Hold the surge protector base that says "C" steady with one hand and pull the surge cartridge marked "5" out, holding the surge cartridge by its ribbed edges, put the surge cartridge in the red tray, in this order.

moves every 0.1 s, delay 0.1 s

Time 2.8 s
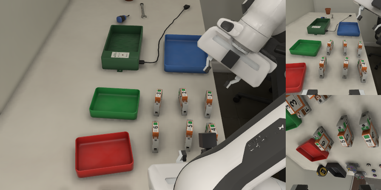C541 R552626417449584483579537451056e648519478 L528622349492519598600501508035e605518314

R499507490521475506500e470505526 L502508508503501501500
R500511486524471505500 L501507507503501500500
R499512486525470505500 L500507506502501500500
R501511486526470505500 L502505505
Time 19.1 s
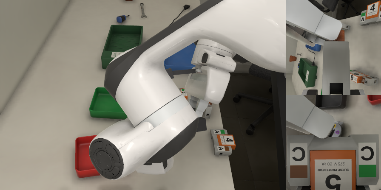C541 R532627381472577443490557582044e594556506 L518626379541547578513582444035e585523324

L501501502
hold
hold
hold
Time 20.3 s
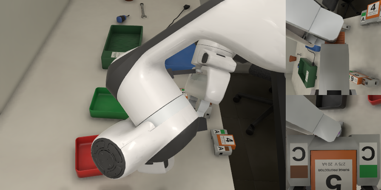C541 R532627381471577443490557582060e594556506 L518627380541547578513582444018e585523324

hold
R501499501 L500500500500499499500
R504498502500501501500 L501501499501497496500
R505497502500501502500 L501502498501495493500
R506497502499501503500e505492500 L501504497501494491500
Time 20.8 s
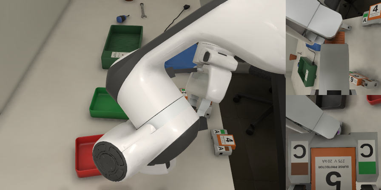C541 R533626382470577443490557582060e595555506 L518627380540545580518582445018e585523324

R504497504499502503500 L500504498501493490500
R504497503500502503500 L502504497502493489500
R504497501500502503500 L502504497502492489500
R503498501500502503500 L502504497502492488500
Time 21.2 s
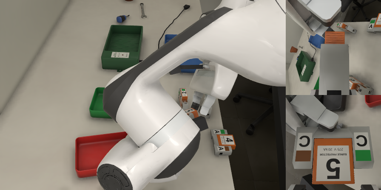C541 R535624383465575443490557581060e598551505 L519629378538537585537578450018e583524323

R502498502500503504500 L503504498502491487500
R502498502500503504500 L503504497501491487500
R502497501499502504500 L504504497501491487500
R500498502499503504500 L503504497502490486500
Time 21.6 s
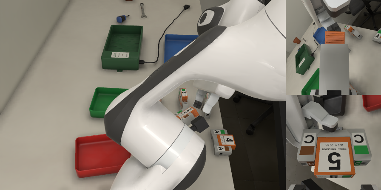C541 R536623384458572445490557581060e601546502 L520631377532528590558570458018e581525323

R500497501500503504500 L504505497502490486500
R500497502500503504500 L504504497502490486500
R499497503500503504500 L505503498502490486500
R499497503500503504500 L505503498502490486500
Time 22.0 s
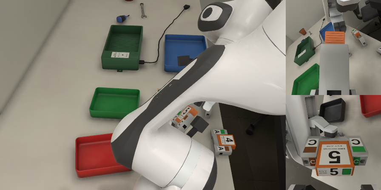C541 R536622385451568446491557581060e603543500 L522633376522519596578556470018e580525322

R500496502500502504500 L506503498502491486500
R499496503500503504500 L506503499502491487500
R498496503500503504500 L505502499502491487500
R498496502500502504500 L505502499501491487500
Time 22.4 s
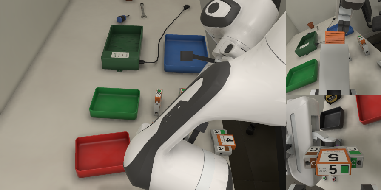C541 R536621386444565448491557582060e605542501 L524634376511513599591538485018e580525321

R497497502500503504500 L505502499501491488500
R498497502499503503500 L506501500502492489500
R498497502499502503500 L505501500502493490500
R497498502500502503500 L504501500501493490500
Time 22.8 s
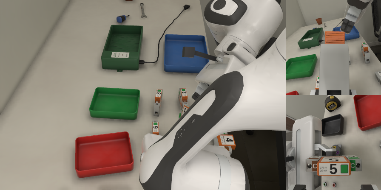C541 R535619387439561450491557581060e606541501 L526635375500509600598520498018e582524321

R498498500500502503500 L504500500501494491500
R498498501500501502500 L504500500501495493500
R497499501500501501500 L502500500501496495500
L501500500
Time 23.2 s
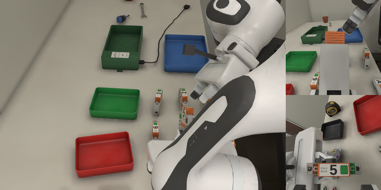C541 R533618387435559451490557582060e606540502 L528635375493508599599508507018e584523321

hold
L500500500
hold
R498502499
R493507496501499501500
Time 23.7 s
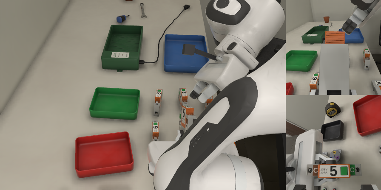C541 R533618387435559451490557582060e606540502 L528635375492508599599507508018e585523321

R489510494
R489510492
R491508493
R494505495
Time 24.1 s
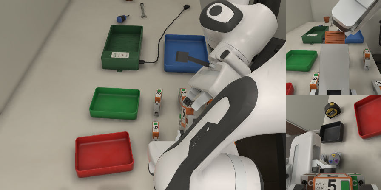C541 R529622384435559451489556582060e601545500 L528635375492508599599507508018e585523321

R496503498500500500460
R498502499500500500460
R499501499500500500460
hold
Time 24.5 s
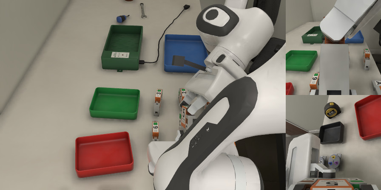C541 R527624383435559451489556582060e599547499 L528635375492508599599507508018e585523321

hold
R500500500500500500460
R500500500500500500490
R500500500500500500490
R500500500500500500490
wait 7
R500498501 L500501499
R500496503 L500502498
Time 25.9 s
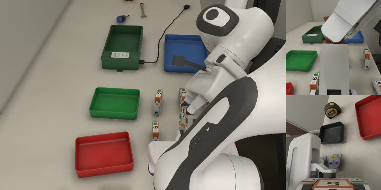C541 R527623383435559451489556582044e599547499 L528635375492508599599507508018e585523321

R500494504 L500504497
R500493505 L500505496
R500491506 L500506494
R499490507 L499507493
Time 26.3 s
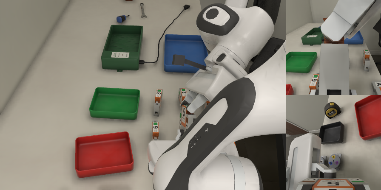C541 R527623383435559451489556582044e600547499 L528635376492507599599507507018e584523321

R499488508
R499487509 L499509492
R500485509 L500508491498499499500
R499484510
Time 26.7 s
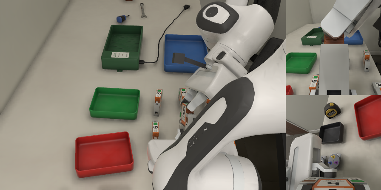C541 R528622384436559451489556582044e601546499 L528635376493506600599508507018e584523321

R501488508
R500492506
R499486510500499500500
R495482514502498501500
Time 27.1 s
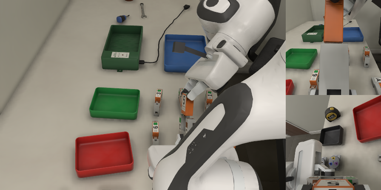C541 R527616388435559451489556582044e605541501 L528637374492508599599507508018e583524320

R478495512506496502500
R459512506510494502500
R451524501512492503500e471529490
R453527498513491504500e470535491
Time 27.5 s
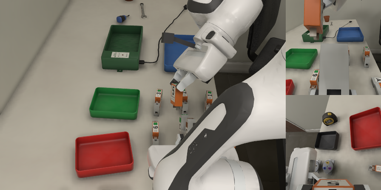C541 R518615392437562453483548586044e604541499 L528637374492508599599507508018e583524320

R456529496514491504500e472537489
R457530495514491504500e474538488
R457530495514490504500e476542487
R456530495514490503500e478545485
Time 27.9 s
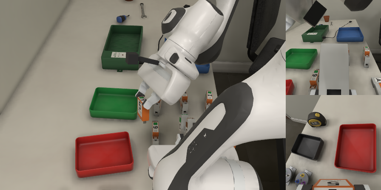C541 R498627391441569458467527590044e592557495 L528637374492508599599507508018e583524320

R456531495513490503500
R458532495512490503500
R464534497510492503500
R473532497507495502500
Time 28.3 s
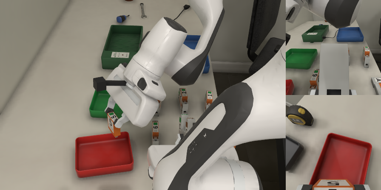C541 R479640389446575463451507587044e583579487 L528637374492508599599507508018e583524320

R486526498504498502500
R496519499502499501500 L500500500
R500510500501500501500
hold
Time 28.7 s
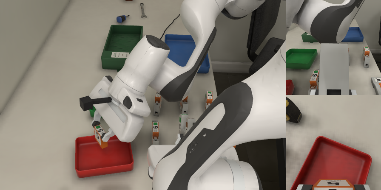C541 R471651389446577465446500584044e582591480 L528637374492508599599507507018e583524320

hold
hold
hold
hold
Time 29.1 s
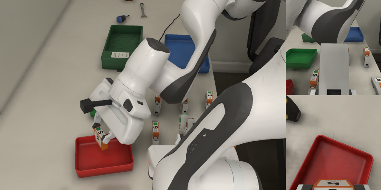C541 R471652388446577465446500584044e582591480 L528637374492508599599507508018e583524320

R500507500500500499500
R500513500501500499500
R500517500501500498500
R499515500
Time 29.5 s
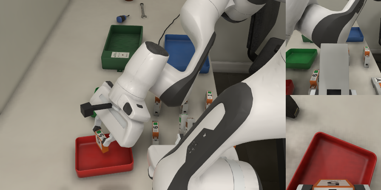C541 R471656388447578466446500584044e582593479 L528637374492508599599507508018e583524320

R500514500501500499500
R500511499
R500507499
R500505501
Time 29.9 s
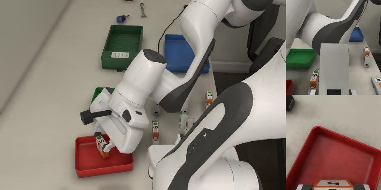C541 R471662388448579467446500584044e582597477 L528637374492508599599507508018e583524320

hold
R500501500
hold
hold
R500501500500500500514
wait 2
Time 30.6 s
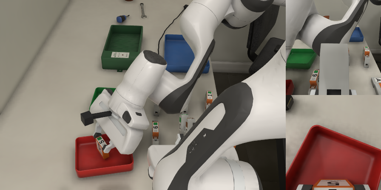C541 R471662388448579467446500584044e582598477 L528637374492508599599507508018e583524320

hold
hold
hold
R501494501
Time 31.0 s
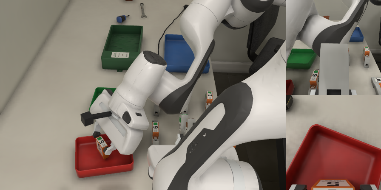C541 R471663388448579467446500584058e582598477 L528637374492508599599507508018e583524320

R504486503
R509474505498501500488e499476518
R517466505496503499500e500465524
R526463506494506499500e504455527
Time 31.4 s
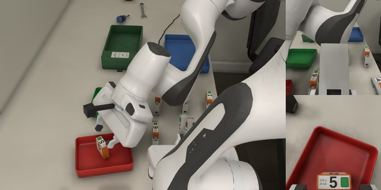C541 R474655390447578466447502585058e582592481 L528637374492508599599507508018e583524320

R536466506491507499500
R543472507490508497500
R546475507489509497500
R548476504487509497500
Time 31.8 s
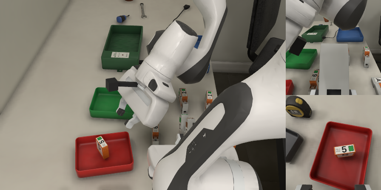C541 R490641393444573462459515590046e586571491 L528637374492508599599507507018e583524320

R548478505487509496500e521461514
R548479506487509496500e522465515
R549479505487508496500e524467515
R549479504487508495500e525470516
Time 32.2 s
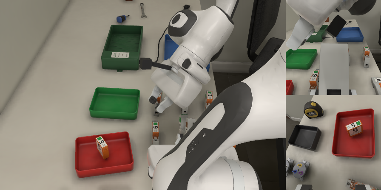C541 R511631395440567456473535590046e595552497 L528637374492508599599507507018e583524320

R548479504488507495500e526473517
R544484501490506496500
R537493496491505497500
R523501493494503498500
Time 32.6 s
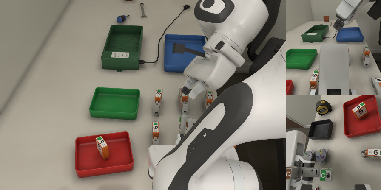C541 R531623396438562452486552584046e606541504 L528637374492508599599507507018e583524320

R508508492496502498500
R499508493
R499504496
hold
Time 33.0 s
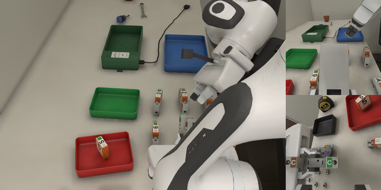C541 R535625393438560450490557582046e605542506 L528637374492508599599507507018e583524320

L500500500
hold
R497502499
R493506496
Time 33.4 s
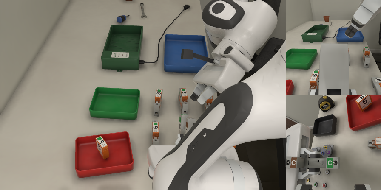C541 R535625393438561450489556582046e605543506 L528637374492508599599507508018e583524320

R489510492
R487512489
R488512490
R490510492
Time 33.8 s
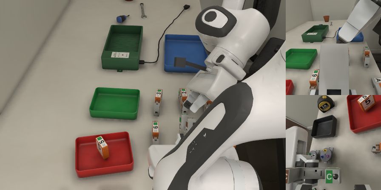C541 R530630389438561450489556582046e600548504 L528637374492508599599507508018e583524320

R492507494
R494505496
R497503498499501501460
R498502498499500501460
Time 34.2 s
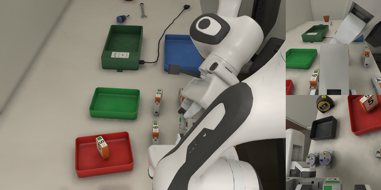C541 R526633387438561450489556582046e596552502 L528637374492508599599507508018e583524320

R499501499500500500460
R500500500500500500460
R500499500500500500478
hold
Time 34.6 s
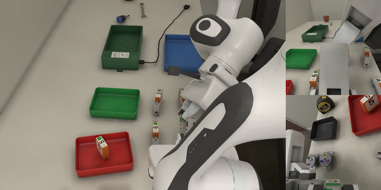C541 R526633387438560450489557582022e595553502 L528637374492508599599507507018e583524320

hold
hold
hold
L500500500500500500518
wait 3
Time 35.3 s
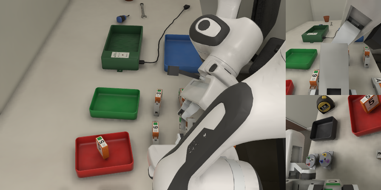C541 R526633387438560450489557582022e595553501 L528637374492508599599507508022e583524320

hold
hold
L501499491
L502498475
L503497460
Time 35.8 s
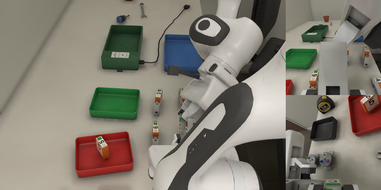C541 R526633387438560450489557582022e595553501 L528637373492508599599507507036e583524320

L503496453
R502502504501501500500 L504496453
R504506509503502500500 L503497458
R506510517507503499500 L503497468
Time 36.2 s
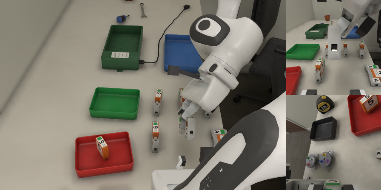C541 R526633387437560451490556582022e596552502 L530635354491509599599507508036e585523314

R509515525511505498500 L502498478
R511517529514506498500 L501499488
R510517529516506498500e515482493 L500500495
R510517526516507498500
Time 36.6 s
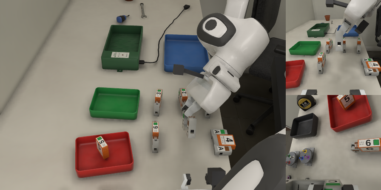C541 R530639397436568465496544590022e601545500 L531634343492508599599507508036e585523310

R510518525516507498500
R509521523516506497500
R508524522516506497500
R507525517514506497500
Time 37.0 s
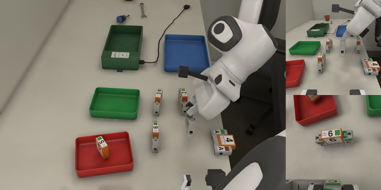C541 R534648408436576488506520598022e605540496 L531634343492508599599507508036e585523310

R505525510511505497500
R503524505508504498500
R501522501505502499500
R501518499503501500500e489513498
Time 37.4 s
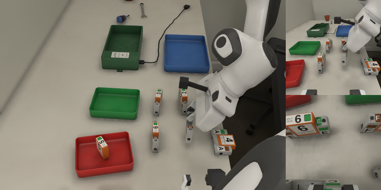C541 R536659414439579507514502599021e602544492 L531634343492508599599507508036e585523310

R500514500
R501511500
R500507499
R500504500
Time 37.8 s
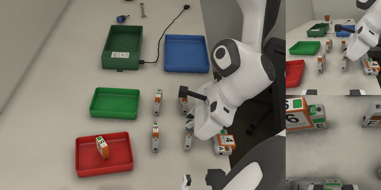C541 R536666414439579510515500599022e598548491 L531634343492508599599507508036e585523310

hold
hold
R500500500500500500500
hold
hold
hold
R500500500500500500518
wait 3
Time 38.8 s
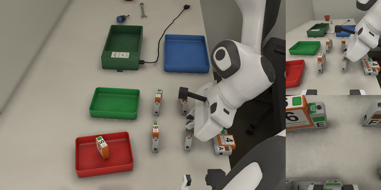C541 R536666414439578510515499599022e598549491 L531634343492508599599507508036e585523310

hold
hold
R501498500
R503493499499500499500
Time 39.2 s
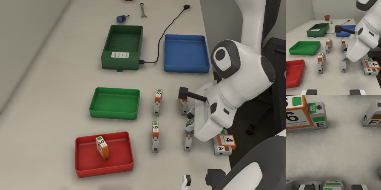C541 R536666414439578510515499599040e598549491 L531634343492508599599507508036e585523310

R509487498499500500500
R518481496500499502500
R528481492501498504518
R537488489501497507500
